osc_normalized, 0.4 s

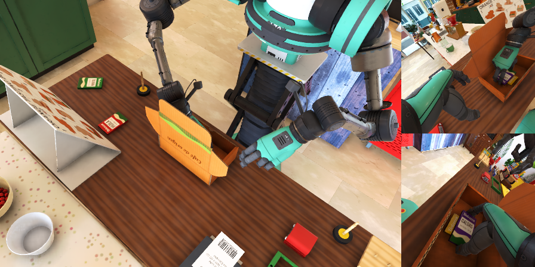R 444 -9 918, 0 2 -100, 4 100 2, 85, tips 15 -2 124, 24 100 126, 7 98 125, -10 43 56, -22 42 51. L 435 180 1063, -10 -24 -97, -93 36 0, 72, tips 15 -3 124, 24 -90 126, 6 -90 125, -10 -40 66, -21 -39 59. Base. Camera 913 310 1750, -50 -34 -80, -63 78 6

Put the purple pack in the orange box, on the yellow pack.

[0.000, 0.000, 0.000, 0.000, 0.000, 0.000, -0.88, -0.003, -0.121, -0.009, 0.000, 0.030, -0.010, 0.001, 0.086, -0.001, 0.000, 0.000, 0.000, 0.000, 0.000, 0.000, 0.000, 0.000, 0.000, 0.000, 0.000, 0.000, -0.50, 0.000, 0.000, 0.000, 0.000, 0.000, 0.000, 0.000, 0.000, 0.000, 0.000, 0.000, 0.000, 0.000, 0.000, 0.000, 0.000, 0.000, 0.000]
